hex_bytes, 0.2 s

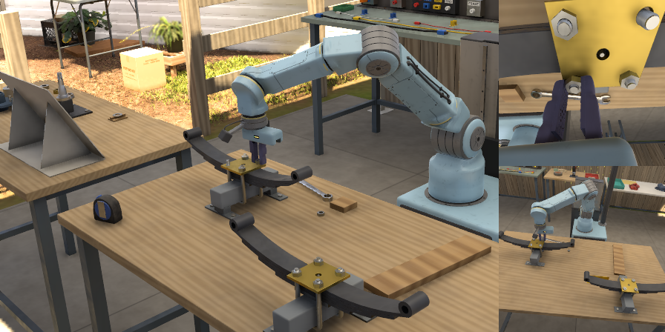R -30 698 1796, 0 100 1, -75 -1 67, 16. Camera 824, -3 37 93, 100 7 0

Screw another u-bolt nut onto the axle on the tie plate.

7D97F98018057FCD49E99
